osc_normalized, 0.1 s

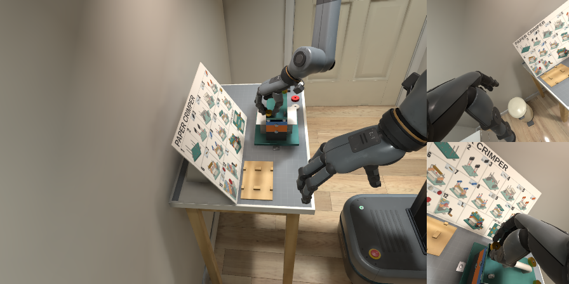R 588 -41 946, 3 0 -100, 96 -29 3, 17, tips 17 29 124, 25 63 124, 6 62 124, -14 43 56. L 477 428 1159, 0 0 -100, -100 -1 0, 96, tips 17 13 122, 29 -106 123, 6 -107 125, -18 -107 121. Base. Camera 604 777 1609, 17 -70 -69, -99 -10 -14

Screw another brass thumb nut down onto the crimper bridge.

[0.007, -0.007, -0.003, -0.005, -0.010, -0.301, 0.96, 0.000, 0.000, 0.000, 0.000, 0.000, 0.000, 0.000, 0.000, 0.000, 0.000, 0.000, 0.000, 0.000, 0.000, 0.000, 0.000, 0.000, 0.000, -1.00, 0.000, 0.000, 0.000, 0.000, 0.000, 0.000, 0.000, 0.000, 0.000, 0.000, 0.000, 0.000, 0.001, 0.000, 0.001]
